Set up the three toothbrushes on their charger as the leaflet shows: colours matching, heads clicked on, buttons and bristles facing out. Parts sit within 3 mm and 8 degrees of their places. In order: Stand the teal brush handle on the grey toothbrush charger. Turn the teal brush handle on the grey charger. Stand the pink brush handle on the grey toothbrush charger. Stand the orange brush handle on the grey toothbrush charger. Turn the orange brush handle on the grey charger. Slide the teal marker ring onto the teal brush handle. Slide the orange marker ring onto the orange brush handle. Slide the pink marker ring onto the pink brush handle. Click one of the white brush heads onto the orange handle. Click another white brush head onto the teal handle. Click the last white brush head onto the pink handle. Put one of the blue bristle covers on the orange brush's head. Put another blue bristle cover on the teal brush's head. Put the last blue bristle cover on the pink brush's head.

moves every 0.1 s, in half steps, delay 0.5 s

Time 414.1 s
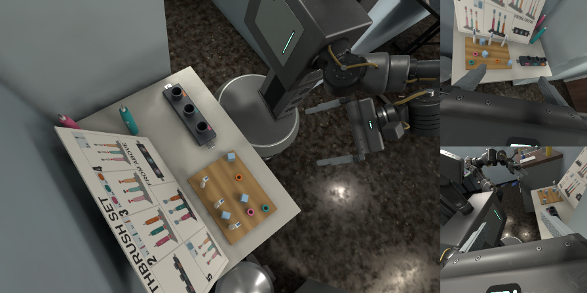C569 R507597414564535432426505433110e465627499 L573625300419558496476474593110e689590331

hold
R500496500 L500496500
R500488500e500488500 L500488500e500488500
R500476500e500476500 L500476500e500474500
R500464500e500464500 L500464500e500464500
R500456500e500458500 L500456500e499460503
R500452500e501454497 L500452500e499460503
R501458502e499458498 L500458500e501462502
R500462500e500462500 L500462500e500462500
R500464500e500464500 L500464500e502462499
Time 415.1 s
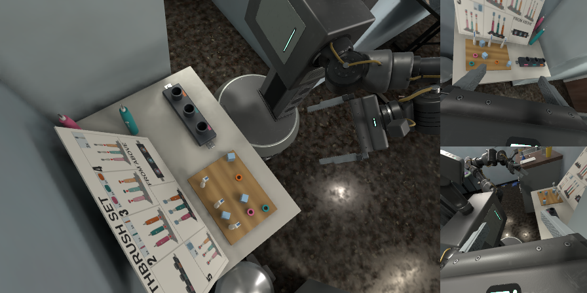C569 R507593414564535432426505433110e465624499 L573621300419558496476474593110e689587332

R500462500e500462500 L500462500e502462499
R500460500e500460500 L500460500e500462500
R500460500e500460500 L500460500e500462500
R500464500e500464500 L501464502e500462500
R500460500e500460500 L500460500e500460500
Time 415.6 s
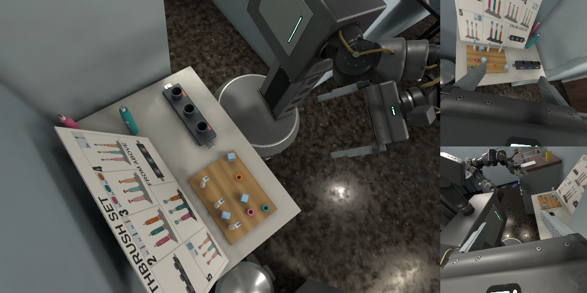C569 R507580414564535432426505433110e465610499 L573608300419558496476474593110e689574332

R500460500e500460500 L500462500e500460500
R501460502e500460500 L500460500e500460500
R500462500e500462500 L500462500e500462500
R500462500e500462500 L500462500e500462500
R500462500e500462500 L500462500e500462500
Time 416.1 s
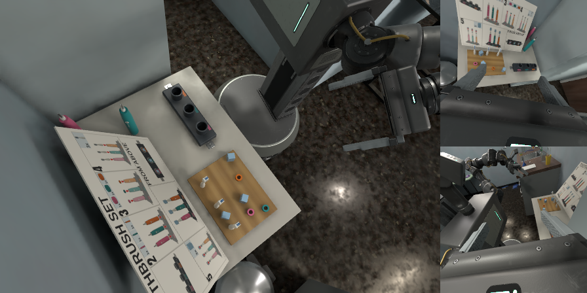C569 R507569414564535432426505433110e465599499 L573597300419558496476474593110e689564332

R500464500e500464500 L500462500e502462499
R500468500e499466503 L500466500e501462497
R500476500e500474504 L500476500e502468496
R500486500 L500488500e501482497
hold
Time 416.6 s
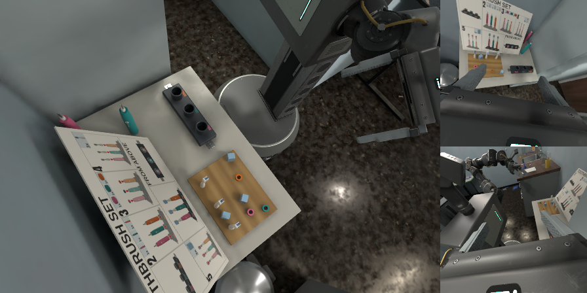C569 R507559414564535432426505433110e465589499 L573586300419558496476474593110e689553332

hold
L482500495497506507500e503524460
L462502489494514516500e499556410
L436508482493524526500e484580372
L416514480490532533500
